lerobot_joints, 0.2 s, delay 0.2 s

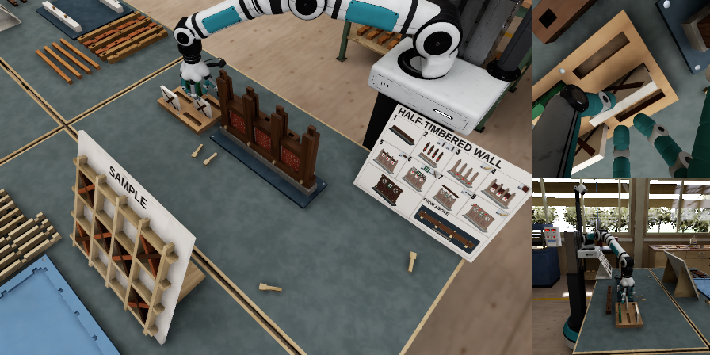R joints 60 74 44 0 62 -59, 427 -629 116, 0 0 -100, 100 -1 0, 28, tips 0 -22 147, 112 -36 129, 13 18 147, -13 18 147, -113 -37 129. Torso joints 794. Base. Camera 1018 267 1007, -43 -41 -81, -68 73 -1
{"j1.pos": 59.8, "j2.pos": 73.8, "j3.pos": 43.8, "j4.pos": 0.0, "j5.pos": 62.3, "j6.pos": -59.0, "grip.pos": 18, "thumb_x.pos": 0.0, "thumb_y.pos": -22.1, "thumb_z.pos": 146.8, "index_x.pos": 112.3, "index_y.pos": -36.5, "index_z.pos": 129.2, "middle_x.pos": 12.7, "middle_y.pos": 17.8, "middle_z.pos": 146.8, "ring_x.pos": -12.6, "ring_y.pos": 18.0, "ring_z.pos": 146.5, "little_x.pos": -112.8, "little_y.pos": -36.6, "little_z.pos": 129.1, "t1.pos": 793.7, "forward.pos": 0.0, "left.pos": 0.0, "turn_left.pos": 0.0}

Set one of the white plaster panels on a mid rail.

{"j1.pos": 59.8, "j2.pos": 74.4, "j3.pos": 43.4, "j4.pos": 0.0, "j5.pos": 61.8, "j6.pos": -59.1, "grip.pos": 18, "thumb_x.pos": 0.0, "thumb_y.pos": -22.0, "thumb_z.pos": 147.0, "index_x.pos": 112.5, "index_y.pos": -36.5, "index_z.pos": 129.0, "middle_x.pos": 12.8, "middle_y.pos": 18.2, "middle_z.pos": 147.0, "ring_x.pos": -13.3, "ring_y.pos": 18.2, "ring_z.pos": 147.2, "little_x.pos": -113.0, "little_y.pos": -36.6, "little_z.pos": 129.0, "t1.pos": 793.6, "forward.pos": 0.0, "left.pos": 0.1, "turn_left.pos": 0.0}
